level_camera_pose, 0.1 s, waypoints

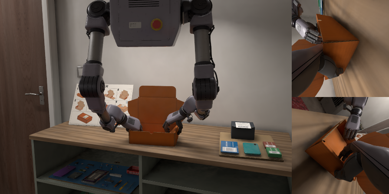R 149 451 1491, 7 92 39, -97 -3 24, 38, tips 14 22 123, 23 74 125, 5 77 124, -14 79 122, -35 79 109. L -72 475 1546, 2 68 73, -99 -10 13, 4, tips 10 -41 123, 22 -60 124, 5 -60 125, -12 -60 121, -30 -58 110. Base. Camera 498, 0 17 99, 100 1 0
R537613623507592539403497524038t500500500i500500500m500500500r500500500l500500500 L482619636502568573401490513004t500500500i500500500m500500500r500500500l500500500 B500500500

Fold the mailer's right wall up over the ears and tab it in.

R537615623509590542403499524012t504524494i499489499m500493499r501492500l502492500 L481620635503567574402489514000t508473487i499511496m500507497r500503499l500501500
